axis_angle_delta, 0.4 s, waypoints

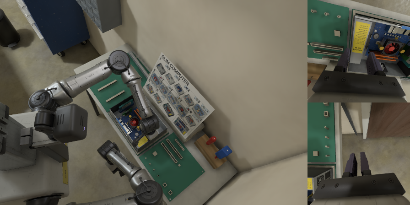R 323 -67 99, 31 -48 -82, -84 -54 0, 13. L 484 87 134, -1 0 -100, -43 90 1, 46. Base. Camera 359 -243 1254, 16 42 -90, 98 -20 8

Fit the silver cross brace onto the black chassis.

right position: 0.0 0.0 0.0
left position: 0.6 7.2 4.3; rotation: 0.00 -0.01 -1.00 11.8; gripper: 5.0
base: 0.0 0.0 0.0
